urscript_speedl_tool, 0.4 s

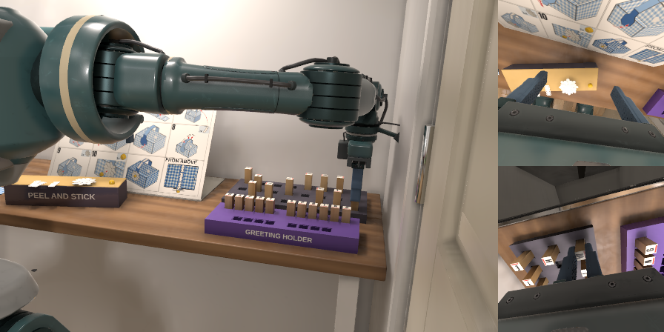R 238 298 899, 0 100 0, -25 0 -97, 15. L -321 205 988, 0 100 -1, 97 0 -24, 110. Base. Camera 353, 1 26 97, 100 -3 0

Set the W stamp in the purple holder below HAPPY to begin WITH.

speedl(in_tool([-0.025, 0.018, -0.128, 0.00, 0.00, 0.00]), a=5) # right
rq_move(255) # right
speedl(in_tool([0.000, 0.000, 0.000, 0.00, 0.00, 0.00]), a=5) # left
rq_move(0) # left
set_base([0.000, 0.000, 0.000])
